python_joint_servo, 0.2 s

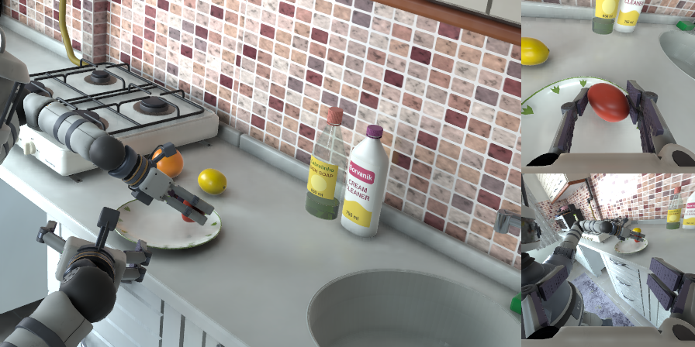R joints 152 81 77 126 -13 -51 148, 277 -109 243, 3 97 -23, 95 -10 -29, 120. L joints 166 74 38 131 52 62 88, 480 337 64, 80 13 -59, 28 -94 17, 59. Torso joints 404. Camera 285 -1202 878, 19 89 -42, 98 -16 10
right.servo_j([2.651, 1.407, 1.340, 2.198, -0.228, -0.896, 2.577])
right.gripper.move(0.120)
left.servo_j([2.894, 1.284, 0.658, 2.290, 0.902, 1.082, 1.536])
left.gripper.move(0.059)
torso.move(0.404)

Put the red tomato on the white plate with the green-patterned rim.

right.servo_j([2.655, 1.408, 1.344, 2.198, -0.228, -0.897, 2.581])
left.servo_j([2.851, 1.306, 0.682, 2.330, 0.834, 1.122, 1.578])
left.gripper.move(0.055)
